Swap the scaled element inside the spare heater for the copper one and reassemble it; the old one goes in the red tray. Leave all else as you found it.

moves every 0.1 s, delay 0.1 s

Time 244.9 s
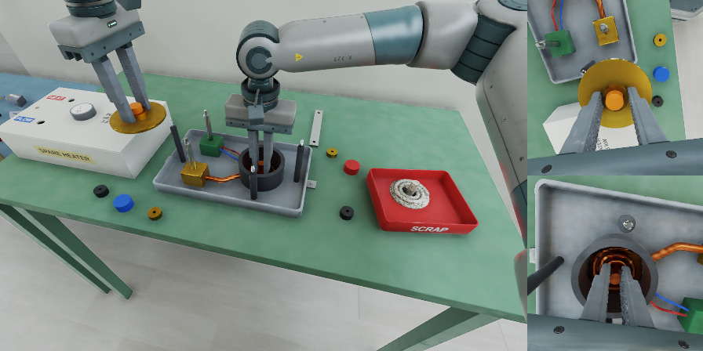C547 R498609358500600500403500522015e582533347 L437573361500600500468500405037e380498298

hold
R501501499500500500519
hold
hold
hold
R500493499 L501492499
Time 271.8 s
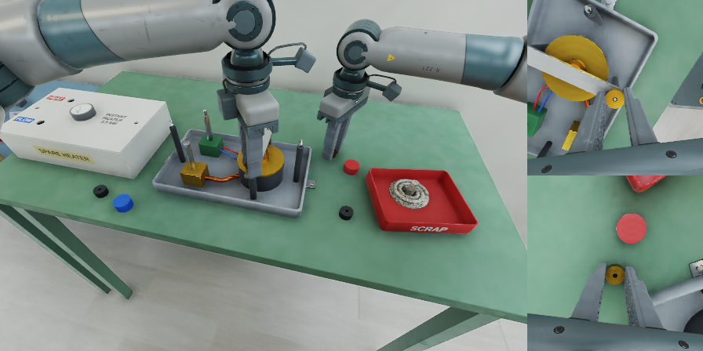C547 R543614377499600500430500428026e616545334 L493591341500600500536500407025e410534329

L499500499500500500513
hold
hold
hold
L500499499500495499500
L500498499500474499500
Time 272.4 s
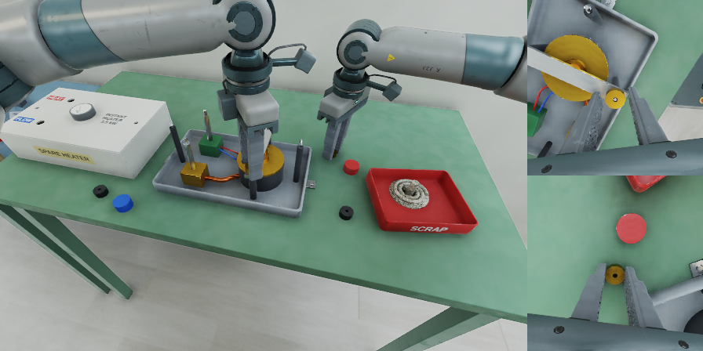C547 R543614376499600500430500428026e616545333 L493591341500600500536500407038e410534329

L499498499500451500500
L499498499500435500500e500486497
L499499499501428500500
L499499499501426500500
L499499499500425500500
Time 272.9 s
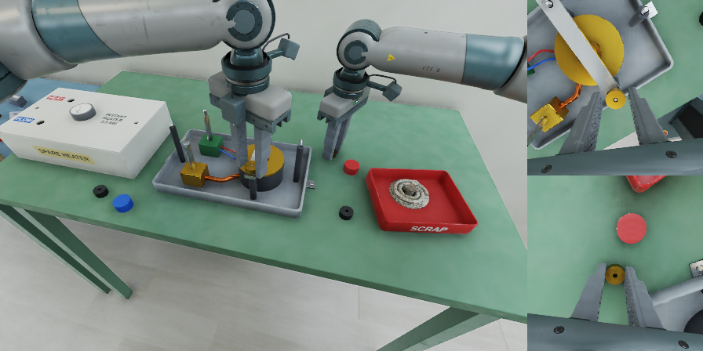C547 R543614376499600500430500428026e616545333 L493591341500600500584500446038e410530328

L499499499500425500500e501484496
L500499499500425500500
L500499499500425500500
L500499498500425500500e501482495
L499499499500425500500
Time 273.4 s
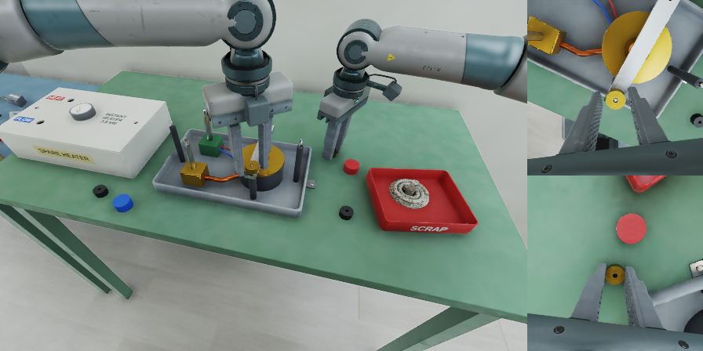C547 R543614377500600500430500428026e616545334 L494591341500600500588500548038e410523326

L499499499500425500500
L499499499500425500500e503481494
L499499499500425500500
L499499499500425500500
L499499499500424500500e506479493
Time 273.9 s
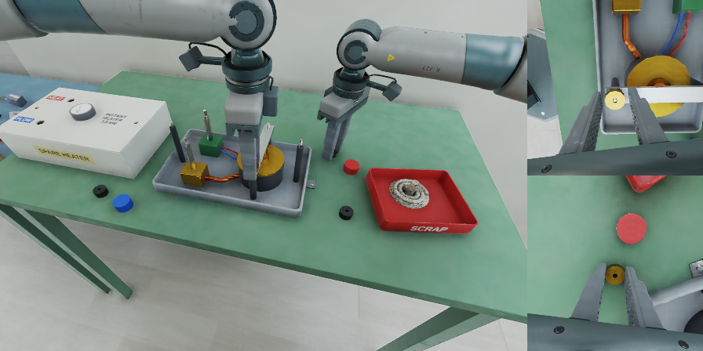C547 R543614377500600500430500428026e616545333 L493591341500600500500500600038e411515323

L499499499500422500500
L500498499500421500500e507474490
L500499498500421500500
L499499499500421500500
L499499499500422500500e511474489
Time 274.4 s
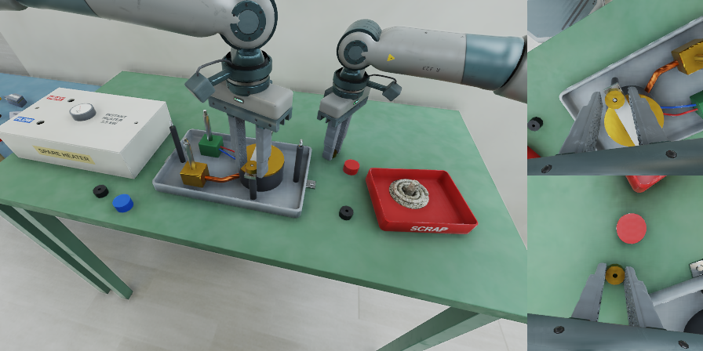C547 R543614377500600500430500428026e616545334 L494591341500600500411500545038e413505320

L499499499500422500500
L499499499500422500500e515471486
L499499499501421500500
L499499499501421500500
L500499499500421500500e521471483
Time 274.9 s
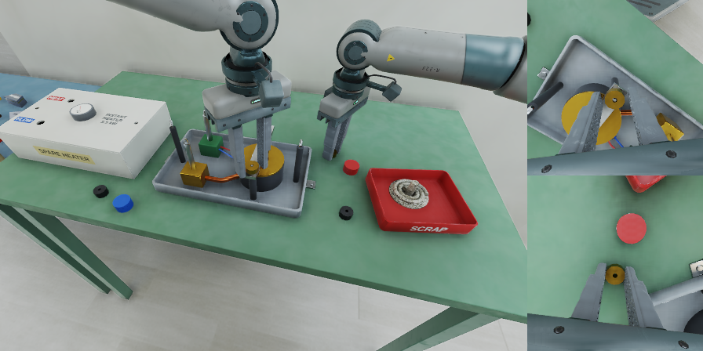C547 R543614377500600500430500428026e616545334 L493591341500600500421500439038e419493314

L499499499500433500500
L499498499500456500500
hold
L499499499
hold
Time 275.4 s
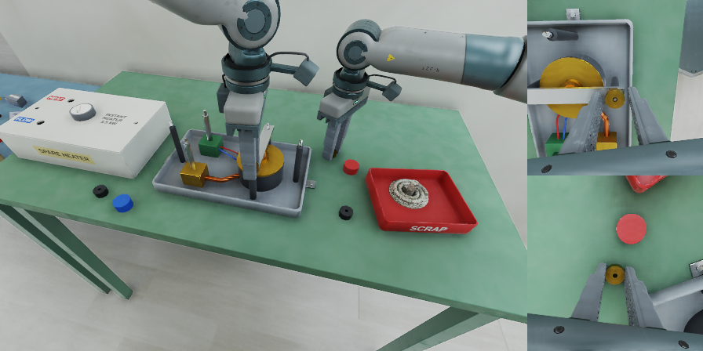C547 R543614377499600500430500428026e616545334 L493591341500600500491500400038e425484309

hold
L500499499500500500462
hold
hold
hold
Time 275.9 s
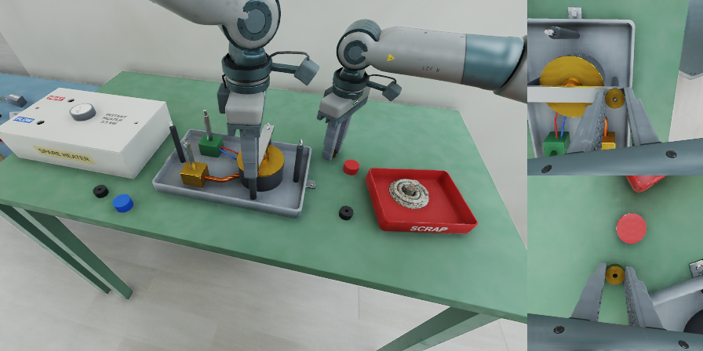C547 R543614377500600500430500428026e616545334 L493591341500600500493500400026e425484308

L499499499501503500500
L499499499500523499500
L499499499500547499500
L499499499500566499500e480529518
L499499499500575499500
L499499499500577499500e482532518
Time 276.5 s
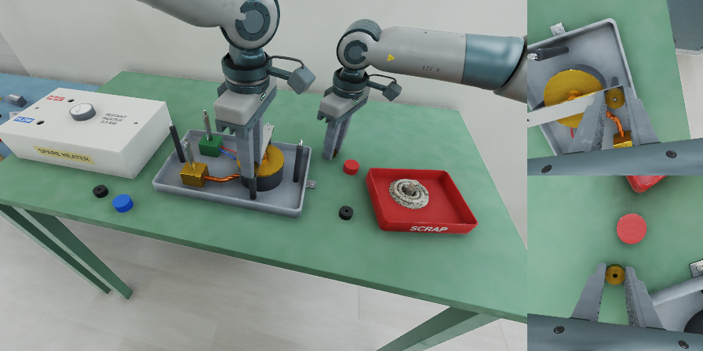C547 R543614377499600500430500428026e616545333 L493591341500600500453500412026e421489312

L499499499500578499500
L499499498500578500500e486532516
L499499498500579500500e488531515
L499499498500579500500
L499500498500579500500e491529512
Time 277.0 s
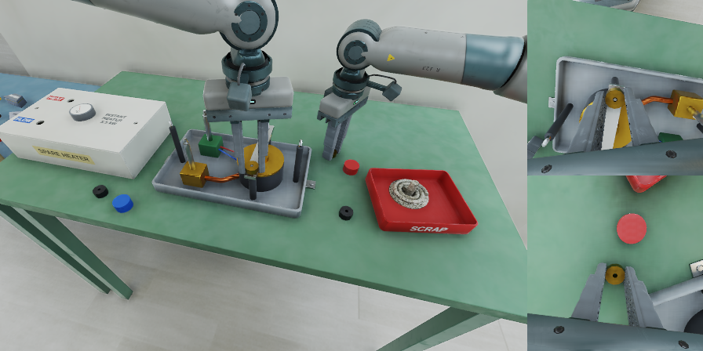C547 R543614376500600500430500428026e616545333 L493591341500600500400500503026e415501318

L499500498500579500500
L499500498500578500500e494527510
L498500498499577500500
L498500499499576500500e496524509
L498500499500576500500
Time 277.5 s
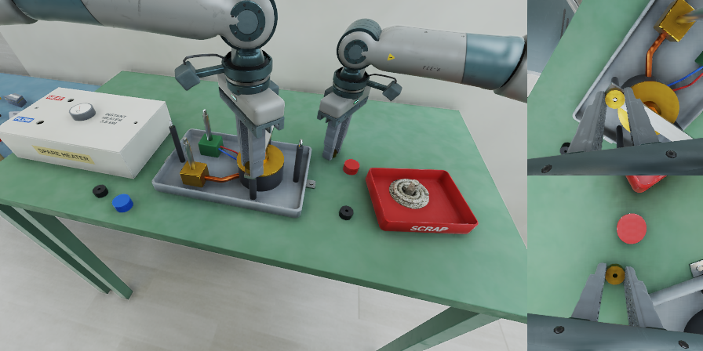C547 R543614376500600500430500428026e616545333 L494591341500600500459500591026e411512322

L498500499500575500500
L498500499500575500500e498522507
L498500499500575500500
L498500499500575500500
L498500499500575500500e501520506
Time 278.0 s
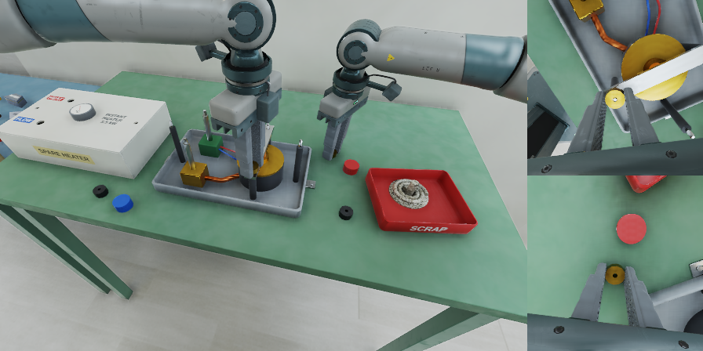C547 R543614377500600500430500428026e616545334 L494591341500600500561500579026e410521325

L498500499500575500500
L498500499500575500500e500515504
L499500500500575500500
L499500500500575500500
L499500500500575500500
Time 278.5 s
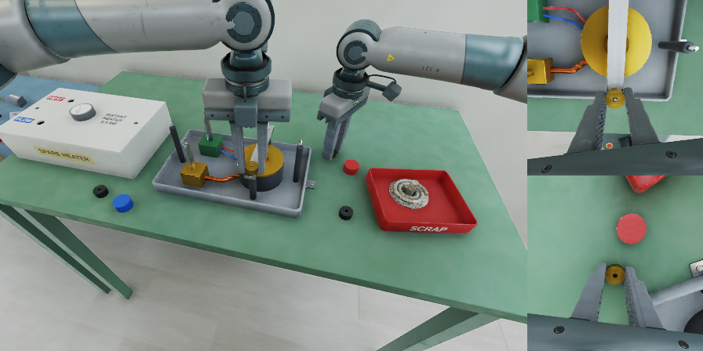C547 R543614377499600500430500428026e616545334 L493591341500600500599500485026e409528327

L499500500500575500500e503516504
L499500500500568500500
L499500499501547500500
hold
hold
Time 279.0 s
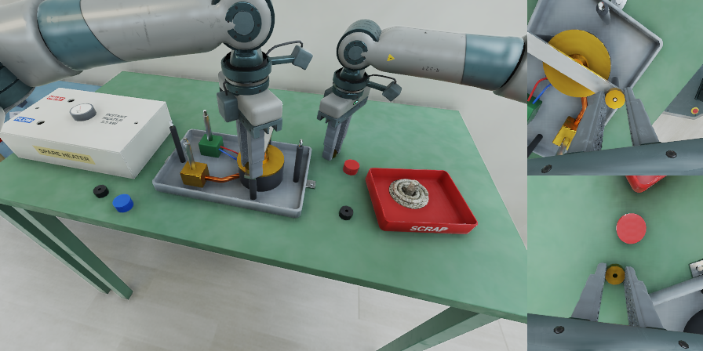C547 R543614377499600500430500428026e616545334 L493591341500600500542500409026e410534329

hold
hold
L499500499500500500512
hold
hold
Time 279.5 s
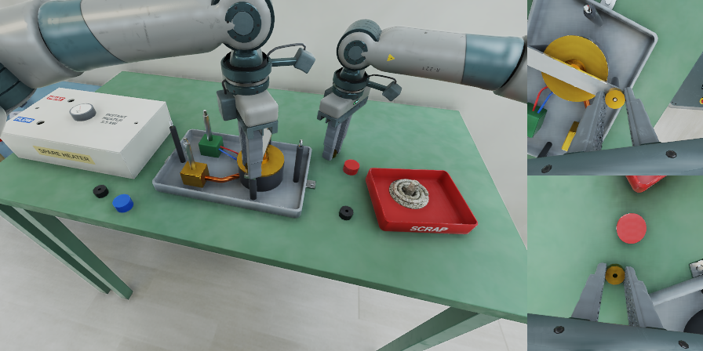C547 R543614377500600500430500428026e616545334 L493591341500600500535500406032e410535329

hold
hold
L500498499501483500500e500489498
L500498499501460500500e499481496
L499498499500440500500
L499499499500430500500
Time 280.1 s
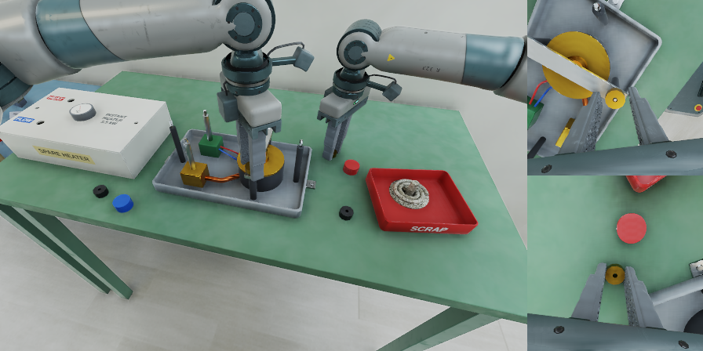C547 R543614376500600500430500428026e616545333 L494592341500600500550500413038e410532328

L499499499500426500500e500484496
L499499499500425500500
L500499499500425500500
L499499498500425500500e501482495
L499499499500425500500
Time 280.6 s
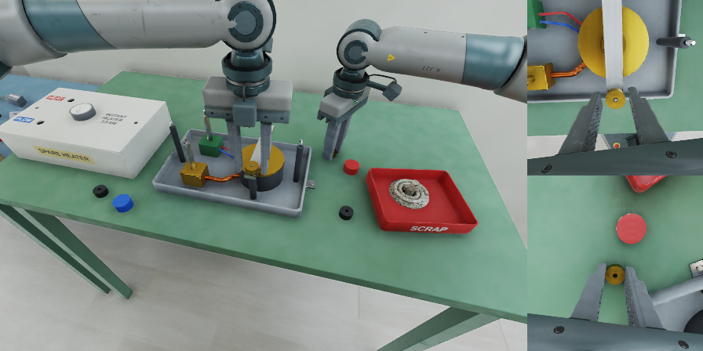C547 R543614377500600500430500428026e616545334 L493591341500600500600500498038e410525326

L499499499501425500500
L499499499500425500500e502483495
L500499499500425500500
L499499499500425500500e504479493
L500499498500424500500
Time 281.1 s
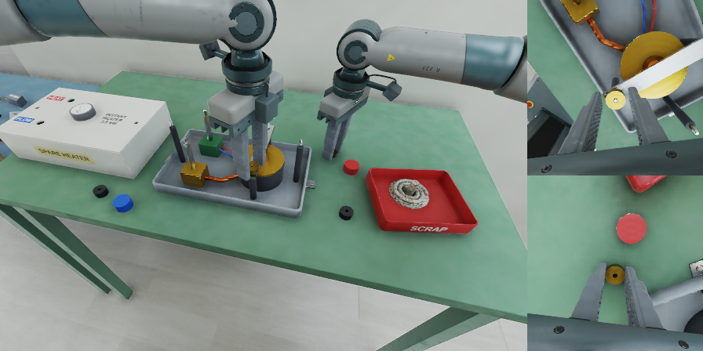C547 R543614377500600500430500428026e616545334 L493592341500600500549500587038e411517324

L499499499500423500500e505477492
L499499499500422500500
L499499499500421500500e507476491
L499499499500421500500
L499499499500421500500e510475489
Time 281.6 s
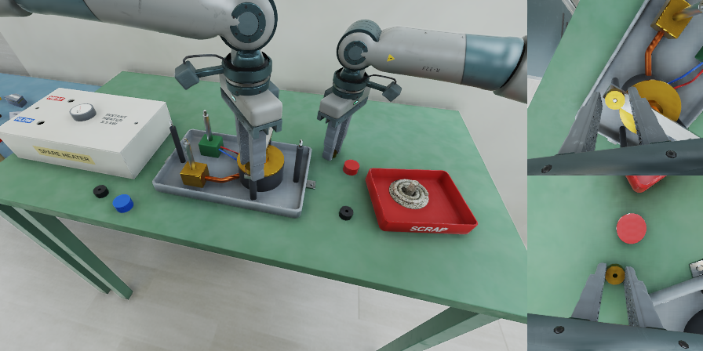C547 R543614377500600500430500428026e616545334 L494592341500600500445500583038e413507321

L500499499500421500500
L500499499500421500500e513472487
L499498499500421500500
L499498499500422500500e517471485
L499499499501422500500
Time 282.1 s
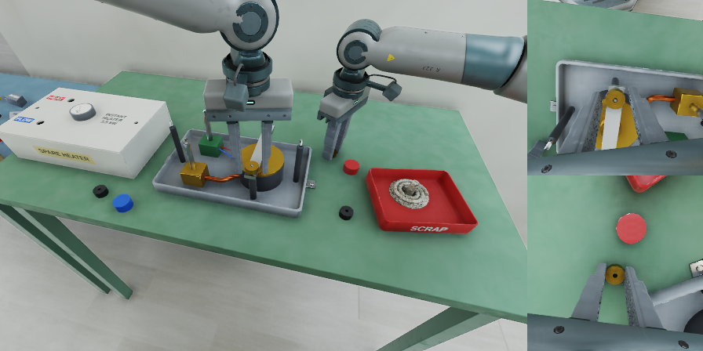C547 R543614377499600500430500428026e616545334 L494592341500600499401500486038e417496315

L499499499501421500500
L499499499500421500500e524471482
L499499499500427500500
L499499499500449500500
L499499499
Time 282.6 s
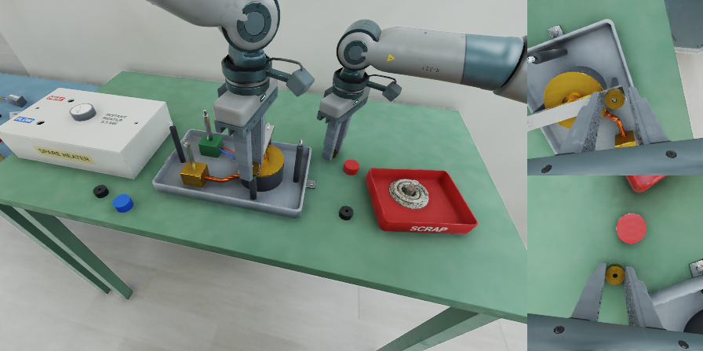C547 R543614377500600500430500428026e616545334 L494592341500600500469500405038e426483308

L499499499500490500500
hold
hold
L500499499501500500462
hold
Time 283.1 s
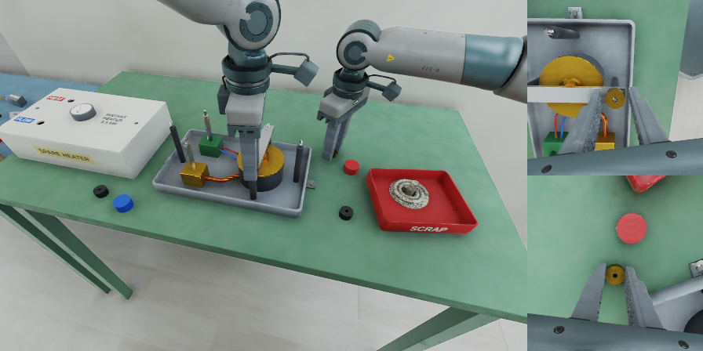C547 R543614377500600500430500428026e616545334 L493592341500600500493500400038e429481306

L499499499
hold
hold
L499499499500515499500
L499499499500538499500e485517512
L499499499500559499500
